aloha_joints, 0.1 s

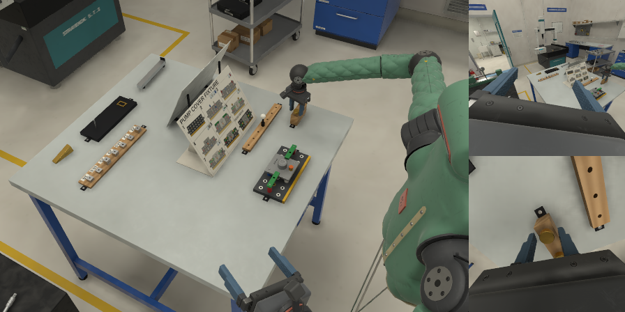R joints -46 72 30 93 -104 74 -61, 462 -854 73, 0 0 -100, 82 -57 0, 44. L joints 30 45 22 142 -89 71 -9, 527 304 693, 65 -76 -7, -74 -61 -30, 110. Torso joints 887. Base. Camera 468 743 1491, 12 -66 -74, -99 -15 -3
[0.517, 0.778, 0.388, 2.472, -1.556, 1.245, -0.154, 1.00, -0.804, 1.261, 0.530, 1.623, -1.810, 1.288, -1.067, 0.40, 0.887, 0.000, 0.000, 0.000]

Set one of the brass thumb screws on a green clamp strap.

[0.517, 0.778, 0.389, 2.472, -1.556, 1.245, -0.154, 1.00, -0.804, 1.261, 0.529, 1.622, -1.809, 1.289, -1.067, 0.03, 0.887, 0.000, 0.000, 0.000]
